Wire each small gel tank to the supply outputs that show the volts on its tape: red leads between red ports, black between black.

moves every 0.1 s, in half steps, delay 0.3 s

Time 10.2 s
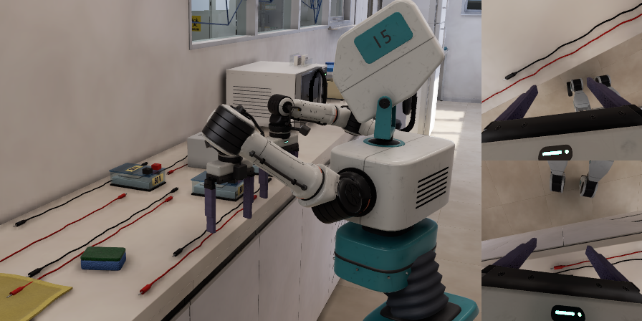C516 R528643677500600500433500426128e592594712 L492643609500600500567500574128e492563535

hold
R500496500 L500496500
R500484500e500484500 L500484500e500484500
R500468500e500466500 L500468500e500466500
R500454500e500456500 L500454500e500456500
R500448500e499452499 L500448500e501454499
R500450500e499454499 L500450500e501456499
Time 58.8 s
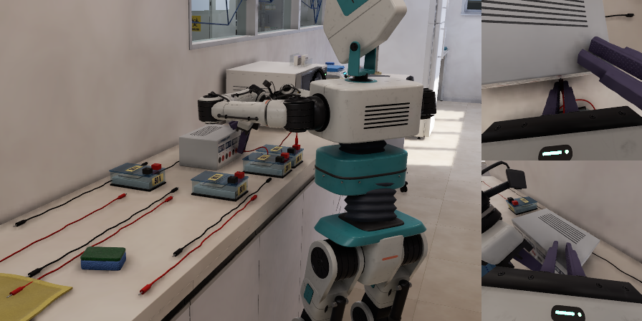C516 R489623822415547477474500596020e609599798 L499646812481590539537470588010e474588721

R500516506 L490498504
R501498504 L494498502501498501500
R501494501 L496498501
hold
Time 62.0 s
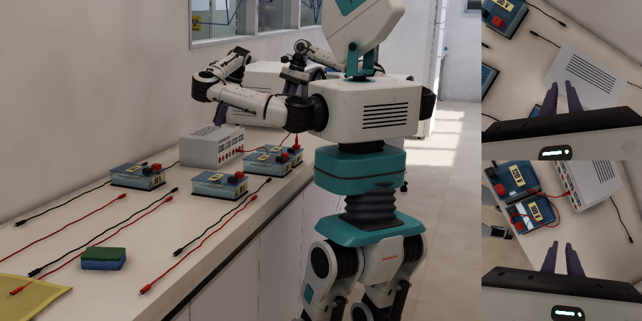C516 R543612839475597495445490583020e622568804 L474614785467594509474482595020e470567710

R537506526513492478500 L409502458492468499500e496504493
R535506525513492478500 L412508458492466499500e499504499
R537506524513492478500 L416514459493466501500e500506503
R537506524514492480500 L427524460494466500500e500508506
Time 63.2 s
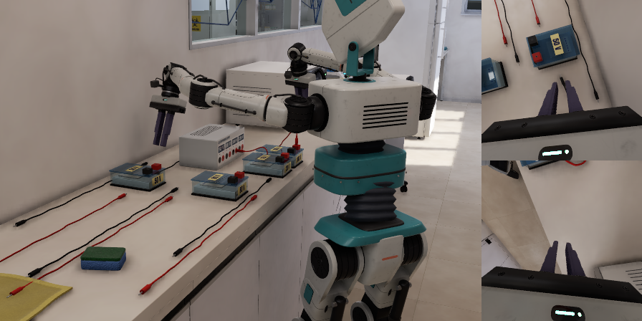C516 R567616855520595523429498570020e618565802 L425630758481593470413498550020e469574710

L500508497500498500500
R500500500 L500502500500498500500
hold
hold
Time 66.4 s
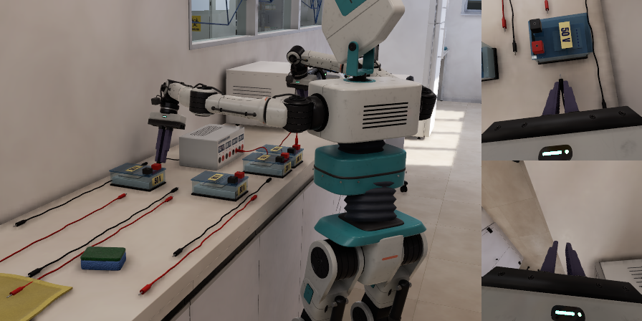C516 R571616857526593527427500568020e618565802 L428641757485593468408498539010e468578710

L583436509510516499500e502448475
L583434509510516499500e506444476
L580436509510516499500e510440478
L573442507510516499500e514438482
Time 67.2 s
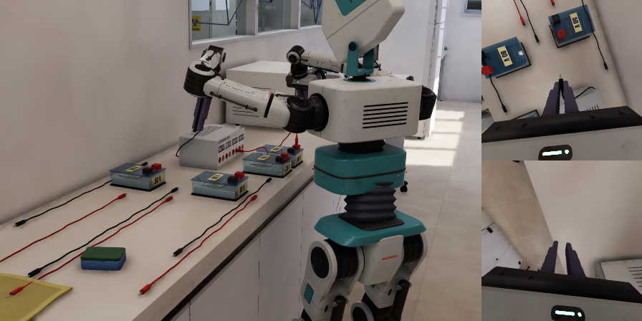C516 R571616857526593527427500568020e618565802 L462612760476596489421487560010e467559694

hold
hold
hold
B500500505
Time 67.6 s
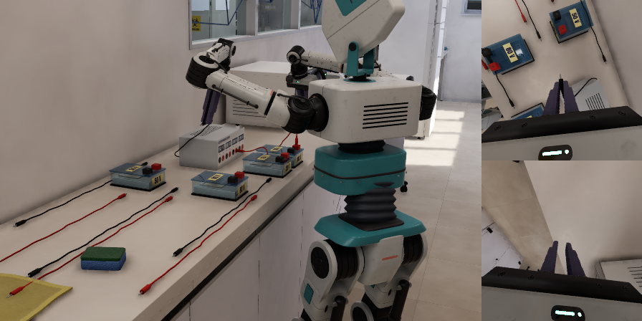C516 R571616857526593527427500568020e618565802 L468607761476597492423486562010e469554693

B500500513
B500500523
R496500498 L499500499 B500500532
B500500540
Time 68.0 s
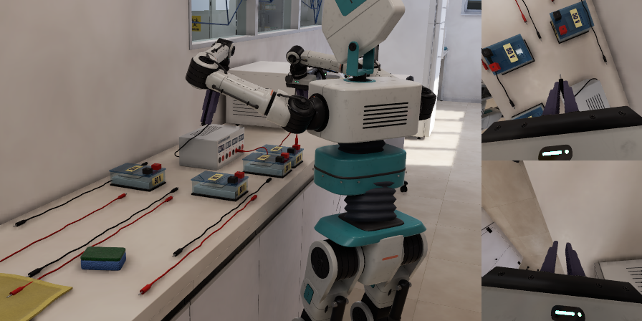C516 R569616857525593528426500567020e618565802 L467607759476597492423486562010e469554692

L499498499 B500500547
B500500555
L499500499 B500500561
R499498499 B500500567
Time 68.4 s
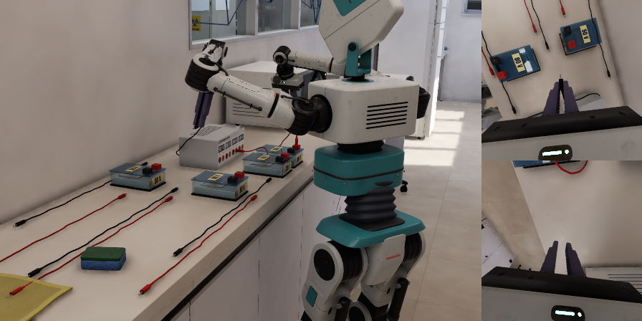C516 R552616853522593530420500559020e607565803 L461607745477597490417486553010e470554680

L500500497 B500500572
R499500499 B500500575
R499500499 B500500578
B500500580
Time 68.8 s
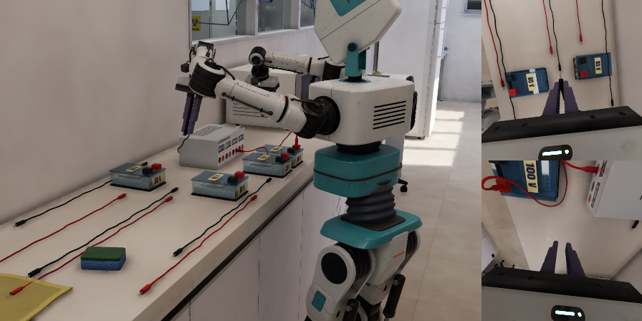C516 R522616840516593534410500543020e587565803 L454607717479597486408486536010e475554656

B500500580
B500500579
B500500577
B500500575
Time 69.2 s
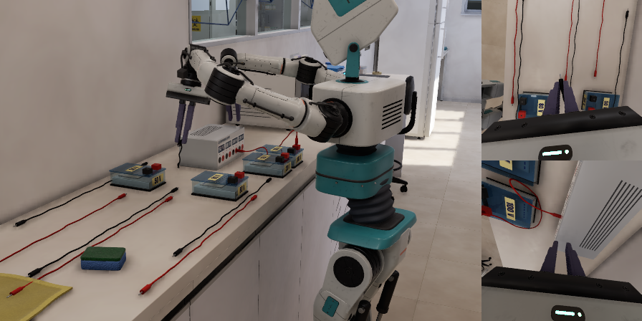C516 R489616817508593537402500520020e562565796 L453607681483597481402486513010e487554627

B500500571
B500500566
B500500560
B500500554
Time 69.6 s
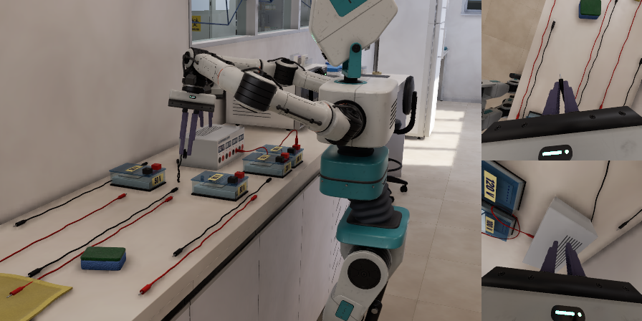C516 R464616788499593538400500496020e539565784 L460607647488597478402486489010e507554603

R500500503 B500500546
L500500503 B500500538
B500500530
R501500501 B500500522
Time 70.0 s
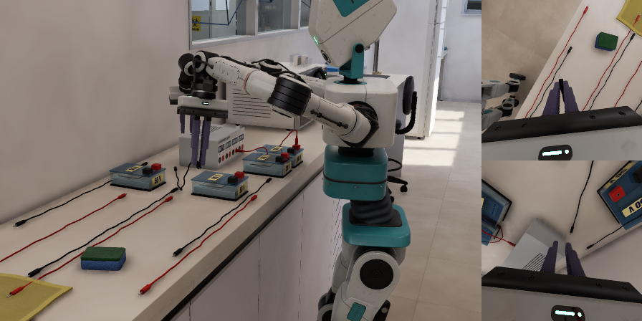C516 R449616762492593537402500478020e523565771 L471607623492597476405486472010e526554587

L499500501 B500500512
R500500503
hold
hold
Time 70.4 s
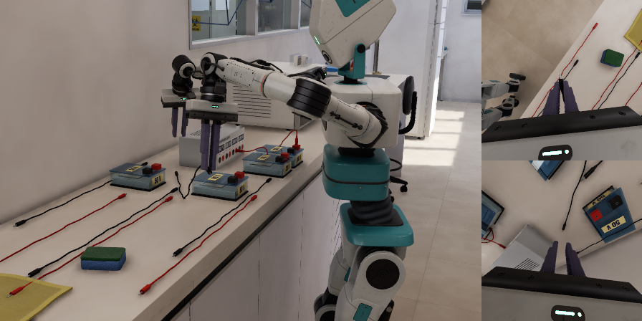C516 R444616749489593536405500470020e516565764 L478607613494597476408486464010e537554580

hold
hold
hold
hold
R498518504503502500500
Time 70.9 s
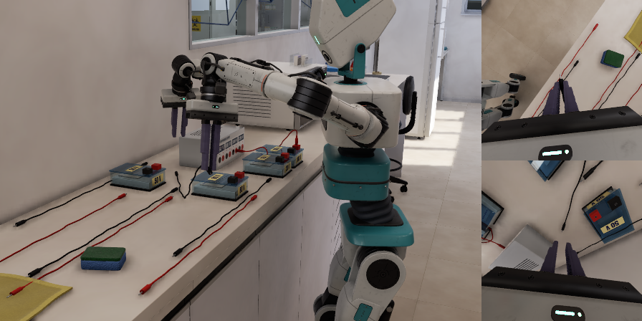C516 R444616750489593536405500470020e515565764 L478607613495597475408486464010e537554580

R497538508504504502500
R493558514507506502500
R492572518510506502500
R492582518511506504500
R492584518511508504500
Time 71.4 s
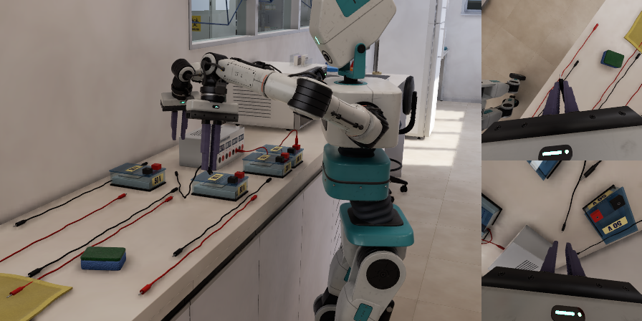C516 R444620750489592538404500471020e515567764 L478607613495597475408486464010e537554580

R493572517511506504500
R495558512508504503500
R497548505
R499542501
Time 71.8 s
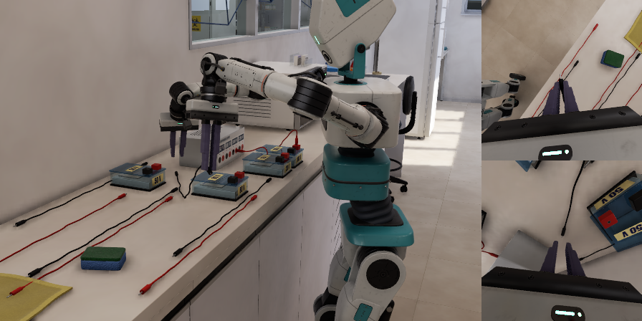C516 R442637755490588546403500477020e513576763 L478607613495597475408486464010e537554580

R499536501
R500534500
R500520500
hold
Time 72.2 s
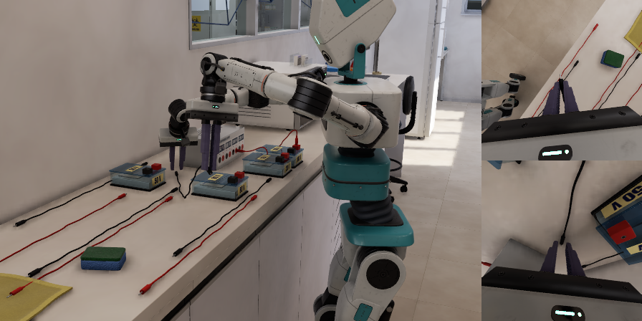C516 R441649756489586549402500479020e513582761 L478607613495597475408486464010e537554580

hold
R500500500500502500480
hold
hold
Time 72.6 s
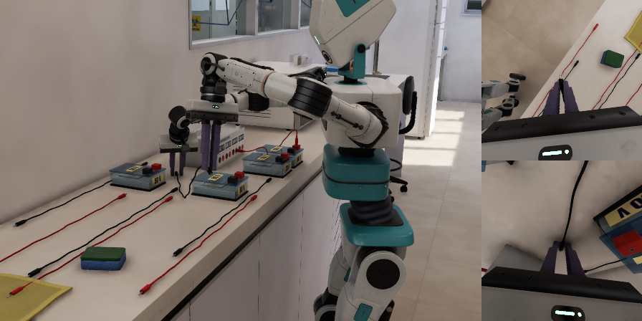C516 R441653756489586549402500478020e513584761 L478607613495597475408486464010e537554580

hold
hold
hold
hold
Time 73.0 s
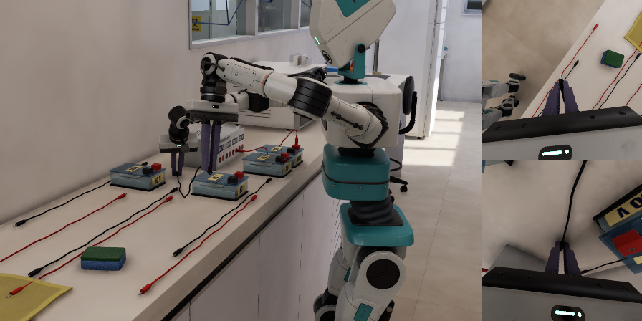C516 R441653756490586549402500479010e513584760 L478607613495597475408486464010e537554580

hold
R500480497 L500496500500502500500
R502456496497500500500 L500492497499504501500
R509434498490502501500 L502488496499506501500
R514422501479506503500 L502488496499508501500e511486498
R517416504471510504500 L502484496497510503500e514484498
R518412505469514504500 L503482495497512503500e513488497
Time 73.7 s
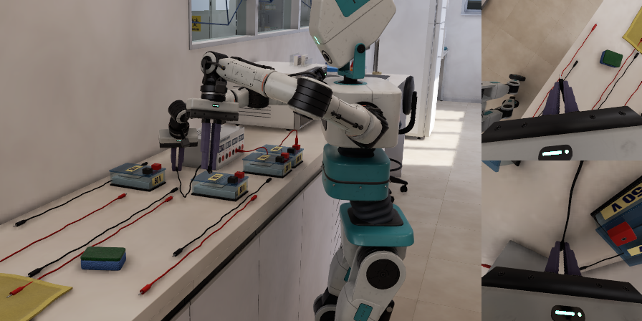C516 R442647756489587548402499479010e513582761 L478606612494597475407485466010e537554580

R521412506466514504500 L502480490497512503500e512492495
R521412503466512504500 L502480490497512503500
R521412506466512504500 L502480493497512503500
R521412506467512505500 L502480493497510503500
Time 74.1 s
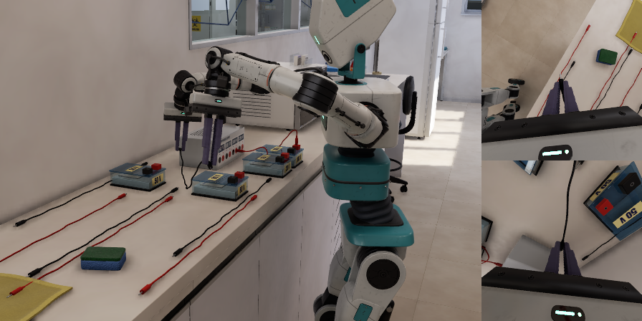C516 R445628757489595528401492488010e516572775 L478603611490596474405483474010e540552580

R520416504467512505500 L500484494499510501500
R518422503469510504500 L500486494499508501500
R514438504476508503500 L499488496499506501500
R510456502483506502500 L500492497499506501500
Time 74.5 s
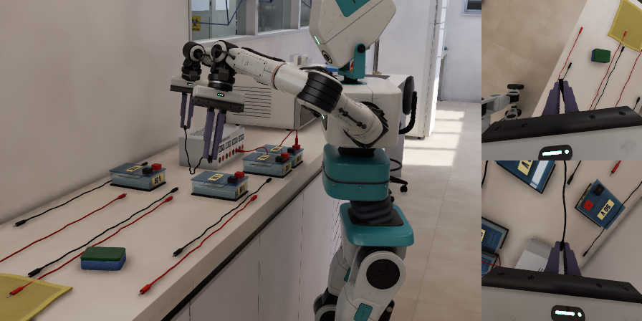C516 R450608758487599504401487500010e522565787 L478598609486595473404481482010e542551578

R506478500 L500496497
R501494501497502500500
R500500500
R500500500500500500500
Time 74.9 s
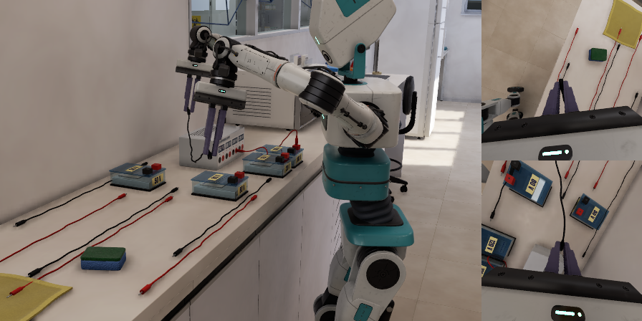C516 R453596758484598488401485508010e526561793 L479596608483595473403479488010e543551578

hold
hold
B500500498
B500500493
B500500485
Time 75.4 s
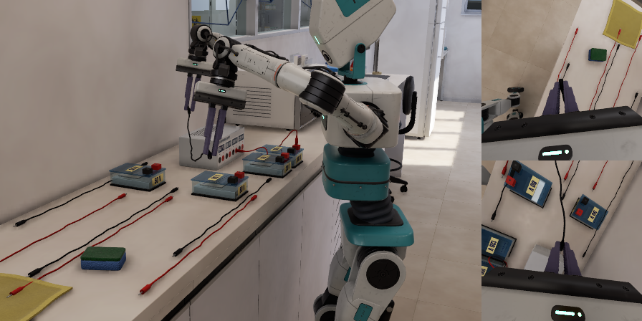C516 R453596758484598488401485509010e526561794 L478596608483595473403479487010e543551577

B500500475
R500500503 L500500503 B500500466
B500500458
B500500451
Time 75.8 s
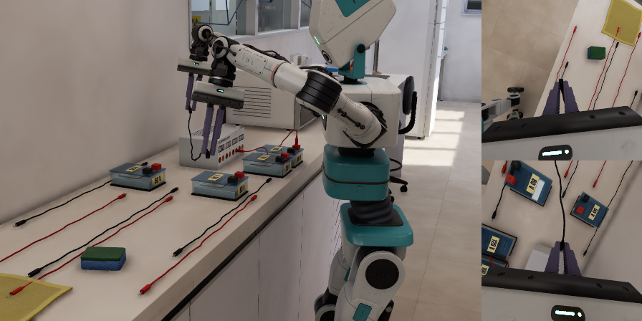C516 R455596761484598489402485511010e529561795 L477596611483595473403480490010e541551579

R501500501 L499498501 B500500444
B500500437
L500500503 B500500432
R501500501 B500500427
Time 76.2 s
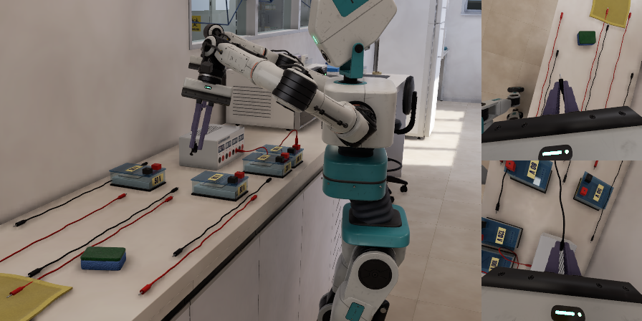C516 R464596779483598491404485523010e542561804 L467596627480595476402480502010e527551587

B500500424
B500500422
B500500421
B500500420
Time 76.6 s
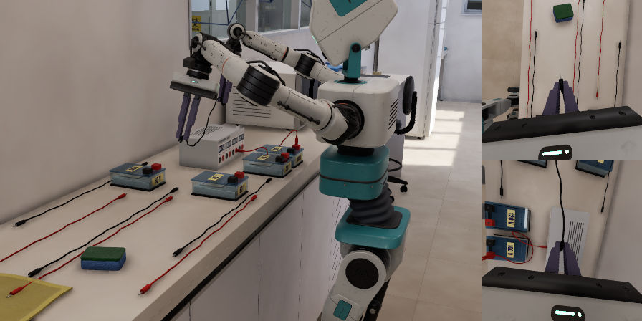C516 R484596806481598494411485542010e566561813 L456596656475595480405480522010e506550605

B500500421
B500500423
R500500500 B500500426
B500500430
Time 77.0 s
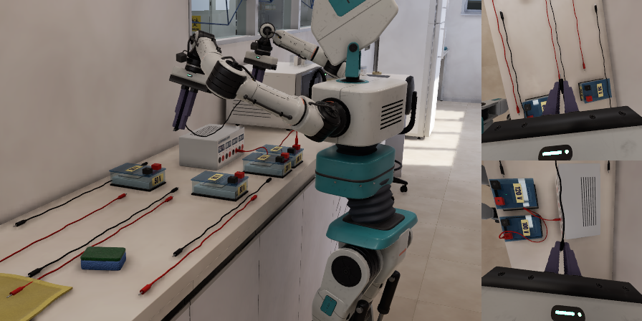C516 R515596830480598499424485563010e595561818 L451596693471595487413480544010e486550630

B500500435
B500500441
B500500447
R499500499 B500500455
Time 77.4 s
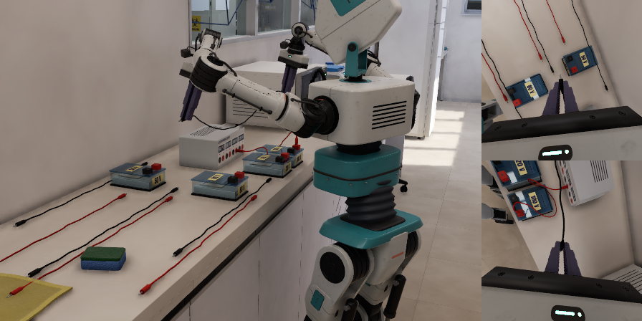C516 R548596846480598503440485579010e624561816 L454596727469595494425480563010e475550658

B500500463
L499500499 B500500471
R497500500 B500500480
L499500499 B500500489
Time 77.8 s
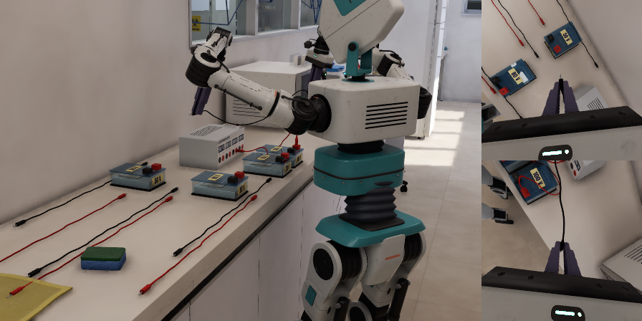C516 R574596853481598507454485587010e643561810 L461596750468595499437480575010e470550679

R497500500 L497500497
hold
hold
hold
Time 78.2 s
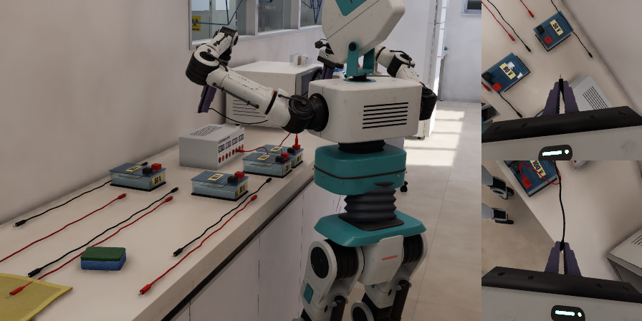C516 R584596854482598508460485590010e650561807 L465596759468595501442480579010e469551688

hold
L519504507501506501500
L540510515501512504500
L562514525501520507500
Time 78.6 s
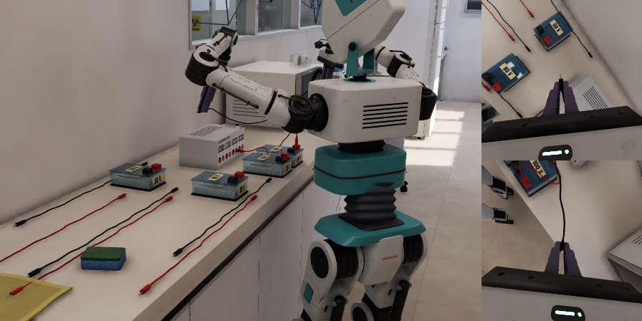C516 R584596854482598508460485590010e650561807 L465596759468595501442480579010e469551687

L579518535501526507500
L588520537502528506500e517480538
R497500500 L593522535502528506500
R480498496500502503500 L594522537502530509500
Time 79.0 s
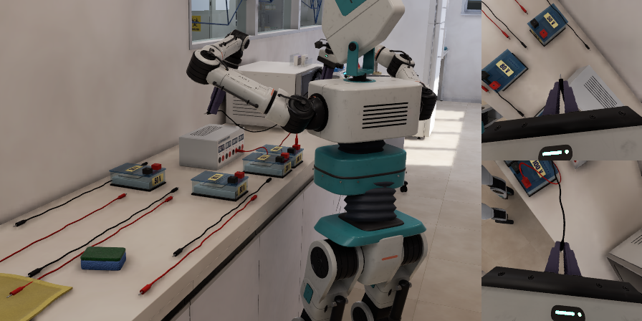C516 R584596854482598508460485590010e650561807 L475598763465593506452477585010e470550690

R459496493498502507500 L594524540502532509500
R436496488495504510500 L585528542504532507500
R419496484495506512500 L572536543504534507500e527492551
R408496474495506515500 L548546545502534509500e519500542
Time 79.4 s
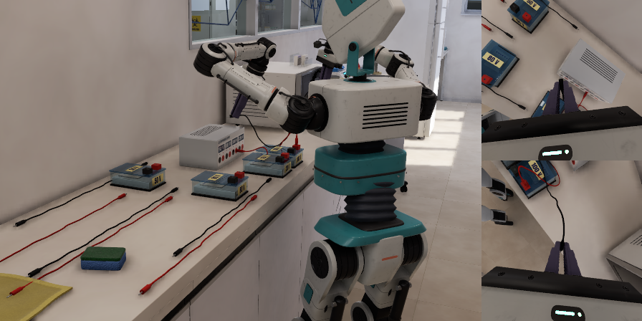C516 R581596853481598508461485591010e649561807 L496603771461591516474473593010e475545700

R407498465495506518500 L525554547504534510500
R412504455494506521500 L500562548504536510500
R418508444493508522500 L477568547502536509500
R428514433490510525500 L462568544504532507500
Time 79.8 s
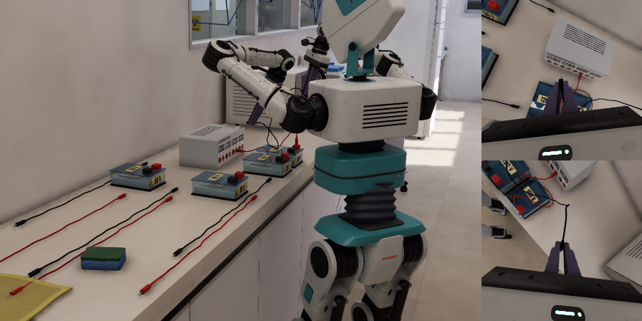C516 R563595849471596505466485593010e639561806 L509612781460587527500470595010e480544712

R437518425490510528500 L452566540504528507500
R447522419490510528500 L458552531504522507500e480530486
R453522413490508525500 L469536522502516506500
R457524412490508525500 L482518510
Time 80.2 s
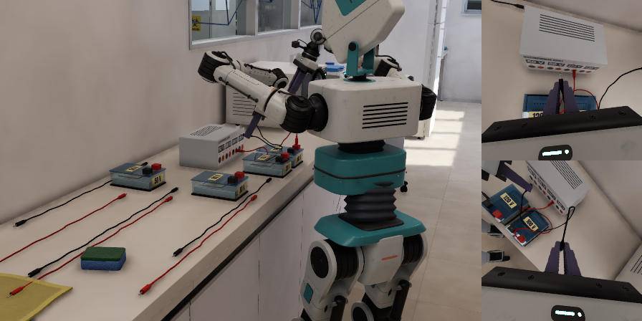C516 R545597835455590502475485596010e638566807 L504627791463584539526469591010e477552715

R460526413488508526500
R469526413490510528500 L500500500
R483524411490510528500
R511524413488510529500
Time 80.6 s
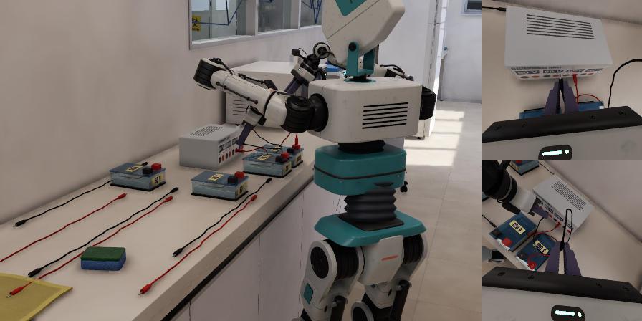C516 R535602817439579500485488598010e645574810 L498634795464582544536469588010e474558713

R538522419488510529500
R558518430488508526500
R564514443490506522500
R553510461492506515500e574522478
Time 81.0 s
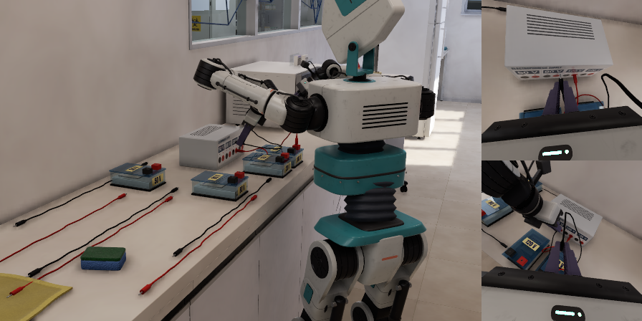C516 R534608798423564501495493600010e655584810 L498634795464582544536469588010e474558713

R536506474495504510500
R519506486
R509502495499500501500
hold
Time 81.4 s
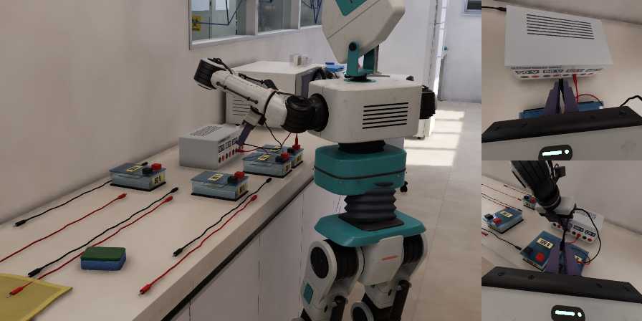C516 R546610787414551502501499600010e673592805 L499634795464582544536469588010e474558713

hold
hold
hold
hold
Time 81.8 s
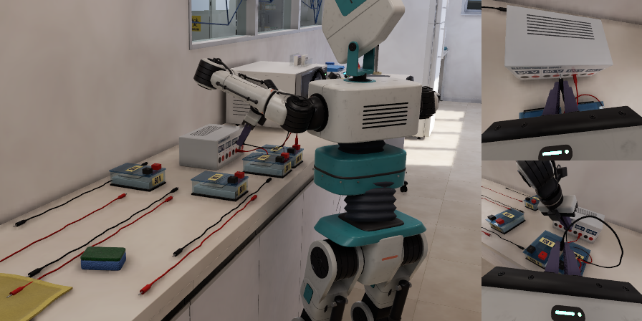C516 R548611785413550501502500600010e677593804 L498634795464582544536469588010e474558713

hold
hold
hold
hold
